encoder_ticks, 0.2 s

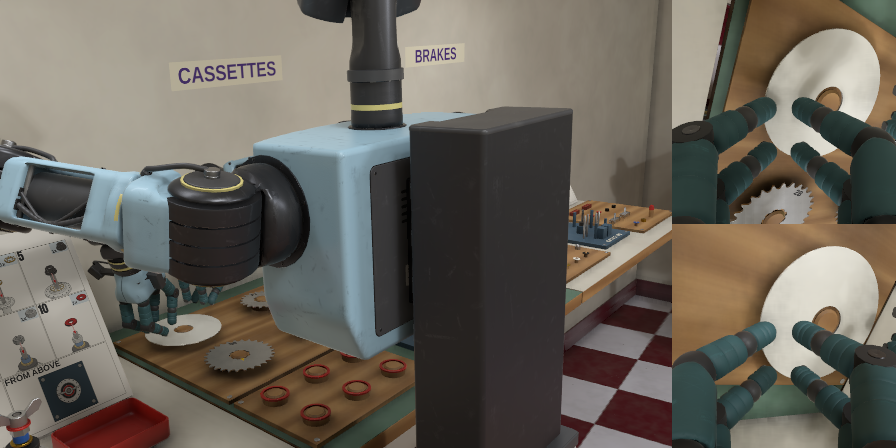R joints 88 19 -104 51 121 -73 -86, 590 -90 58, -14 37 -92, -32 86 39, 10, tips 19 -13 131, 19 13 131, -19 13 131, -19 -13 131. L joints 100 26 -118 89 -74 44 -15, 545 32 58, 14 -37 -92, 32 -86 39, 10, tips 19 13 131, 19 -13 131, -19 -13 131, -19 13 131. Torso joints 721. Base. Camera -448 628 530, 66 -70 -27, -74 -68 -4
3046,2269,861,2631,3427,1213,1073,10,19,-13,131,19,13,131,-19,13,131,-19,-13,131,3188,2349,700,3057,1207,2545,1878,10,19,13,131,19,-13,131,-19,-13,131,-19,13,131,721,0,0,2048

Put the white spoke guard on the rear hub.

3034,2265,861,2622,3424,1221,1066,10,19,-13,131,19,13,131,-19,13,131,-19,-13,131,3176,2341,694,3050,1199,2534,1880,9,19,12,131,19,-13,131,-19,-13,131,-19,14,131,721,0,0,2048
